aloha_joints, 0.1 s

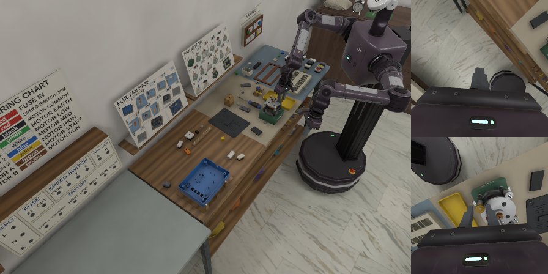R joints 111 1 -127 80 -57 26 53, 521 -2 145, 0 -1 -100, 89 45 0, 29. L joints 122 65 -120 101 -79 3 120, 512 375 237, 20 6 -98, -7 -99 -8, 0. Torso joints 758. Base. Camera 1092 1354 1440, -3 -65 -76, -99 12 -6
[2.128, 1.127, -2.091, 1.764, -1.387, 0.055, 2.088, 0.00, 1.935, 0.023, -2.219, 1.402, -0.998, 0.453, 0.929, 0.26, 0.758, 0.000, 0.000, 0.000]

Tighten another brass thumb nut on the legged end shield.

[2.129, 1.126, -2.090, 1.764, -1.389, 0.056, 2.088, 0.00, 1.959, 0.009, -2.254, 1.412, -0.955, 0.475, 0.493, 0.26, 0.757, 0.000, 0.000, 0.000]
